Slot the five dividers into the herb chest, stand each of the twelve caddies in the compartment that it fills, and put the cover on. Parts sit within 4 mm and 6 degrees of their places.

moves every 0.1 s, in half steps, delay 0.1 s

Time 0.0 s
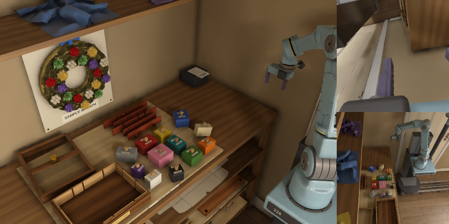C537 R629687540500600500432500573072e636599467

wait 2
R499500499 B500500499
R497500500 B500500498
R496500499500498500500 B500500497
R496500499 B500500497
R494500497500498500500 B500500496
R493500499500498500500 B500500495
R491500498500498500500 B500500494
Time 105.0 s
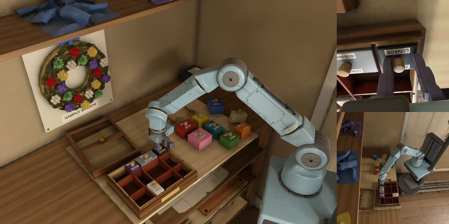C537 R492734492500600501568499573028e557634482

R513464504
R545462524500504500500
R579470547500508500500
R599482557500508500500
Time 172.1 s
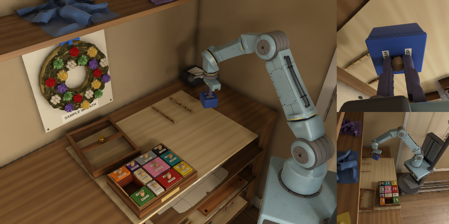C537 R550713566500600500533500406014e597621513

R424498396499488499500e471486458
R425500398499488499500
R425502395500488500500
R426500396500488500500
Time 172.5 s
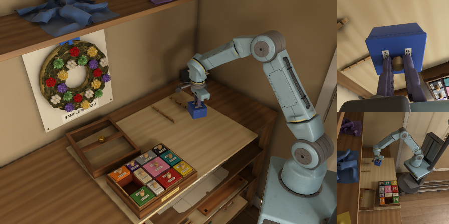C537 R532712541501600500543499410014e588618500

R425498395499486501500
R424500396499486501500
R425500395500488500500e461508462
R427500399500488500500e461512465
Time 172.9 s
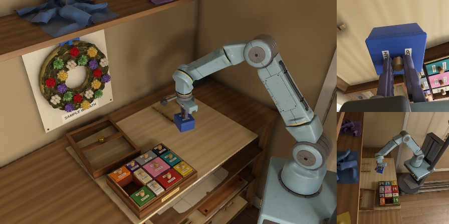C537 R515712518501600500551499414014e579618491

R428500400500488500500e457514464
R425500395500488500500
R426500396500488500500
R425500398499488501500
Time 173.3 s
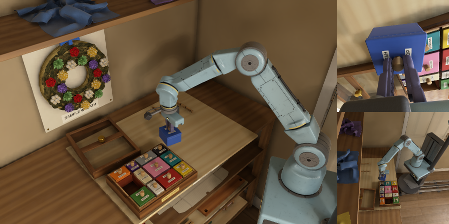C537 R499712495501600500559499419014e569622482

R424500396499488501500
R425500395500486500500
R426500396500486500500e447544455
R427500399500488500500e447550455
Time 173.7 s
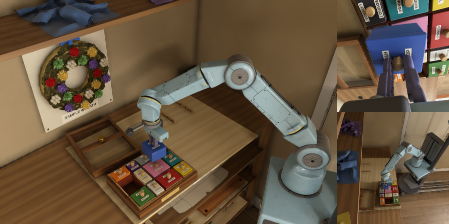C537 R484712476501600500566499425014e561627474

R428502403500488500500
R433506405500488500500
R442516418499490501500
R452526433499492501500
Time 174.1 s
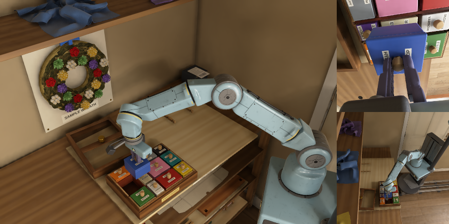C537 R468714453501600500572499431014e546643460

R471536460
R489536488
R500520503
R501506501
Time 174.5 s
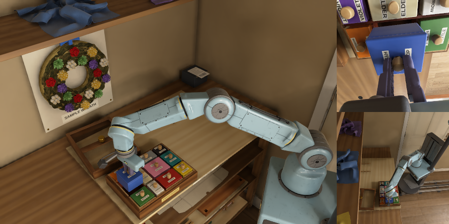C537 R464721448501600499574499432014e543649457

hold
hold
R500510500
R500520497
R499528499
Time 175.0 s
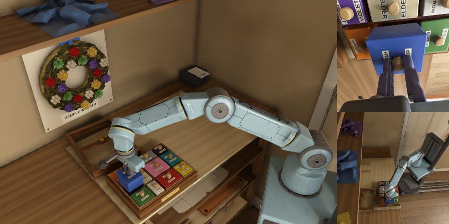C537 R464722448501600499574499432014e542650457

R500532500
R501540501
R500544500
R500536500
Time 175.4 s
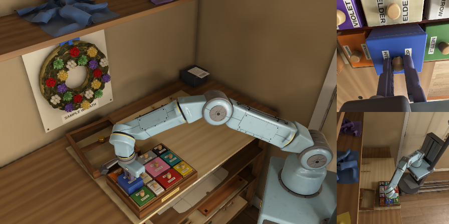C537 R464730448501600499574499432014e541653457

R500524500
R500512500e496508507
R500504500
hold
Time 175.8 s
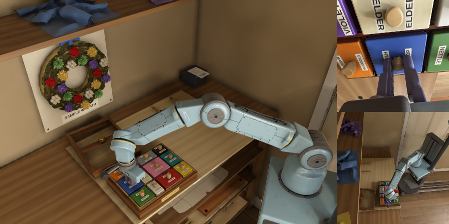C537 R464734447501600499574499432014e540655458

hold
R500502500500502500526
hold
R500502500500500500500
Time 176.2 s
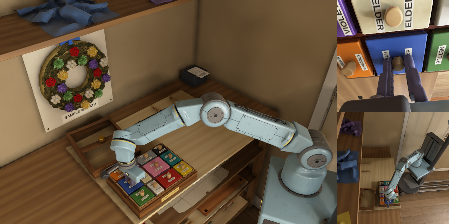C537 R464735447501600499573499432025e540655458

hold
hold
hold
R499490501
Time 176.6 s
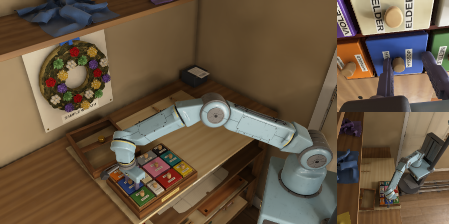C537 R464735447501600500573499432040e540655458

R495476506
R485466519500506506500
R473462543499514513500
R458468570498524523500
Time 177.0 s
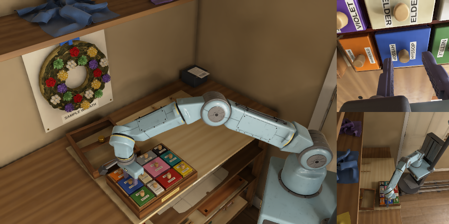C537 R461728452496600499570502428040e541653460

R446480594498532533500
R439492607494538537500
R434496618490542542500
R433498620487540542500
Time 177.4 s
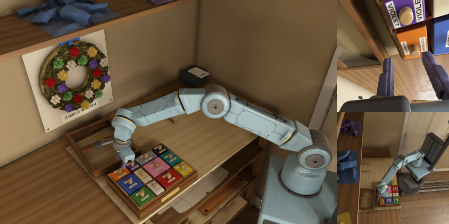C537 R448726475470595500545514412040e542653471

R433496617484538542500
R431498616480538541500e500552572
R434500613478536539500e497568570
R439504607478530539500
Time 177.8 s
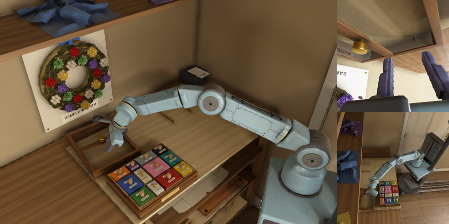C537 R434725500443582500514510402040e542665485

R448510588481524534500
R461516567483518525500
R478524537491510513500
R490520518496506507500
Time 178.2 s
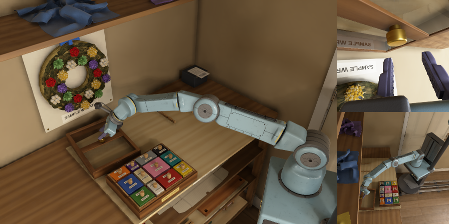C537 R426728514430571500500500400040e540681492

hold
R499504501
R500500500
hold
R500508500
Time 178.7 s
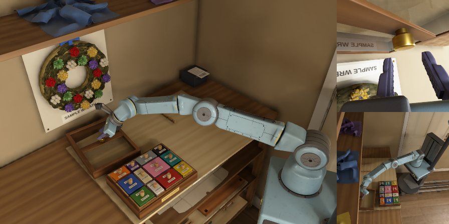C537 R426730515429570500499499400040e540682492

R499524499
R500536497
R500536494
R500524494
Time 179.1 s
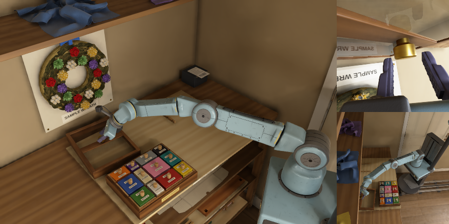C537 R426735515429570500499499400040e539685492

R498514496
R500502500
hold
hold
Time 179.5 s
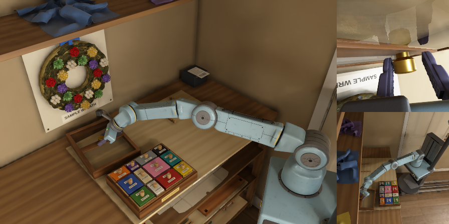C537 R425737514429570500499499400040e539686492

R500500500500498500460
hold
hold
hold
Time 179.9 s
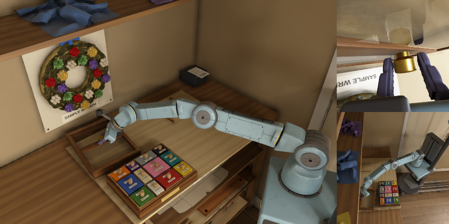C537 R425737514429570500500499400030e539686492

hold
hold
R500490500
R500474500
